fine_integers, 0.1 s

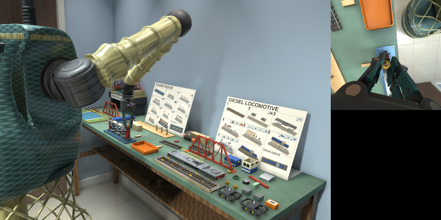R 624 65 105, 0 0 -100, -72 70 0, 18. Base. Camera -486 -907 529, 82 53 -22, 55 -84 3
62410,6497,10459,-12198,28925,50,1846,0,0,0

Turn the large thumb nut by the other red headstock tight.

62444,6467,10547,-5108,30968,43,1553,-2,0,2
